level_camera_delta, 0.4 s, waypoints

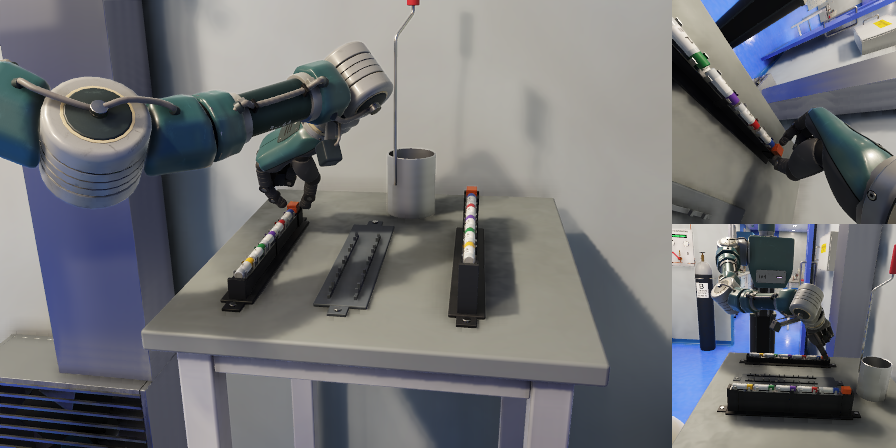R -69 291 937, 8 88 47, -98 -1 19, 8, tips 15 30 124, 16 64 125, 6 43 70, -9 40 63, -21 40 56. Base. Camera 1214, -1 33 94, 100 3 0

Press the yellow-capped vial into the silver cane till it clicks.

R498474495502507502501t500499500i499500500m500500502r500500503l500500502 B500500500
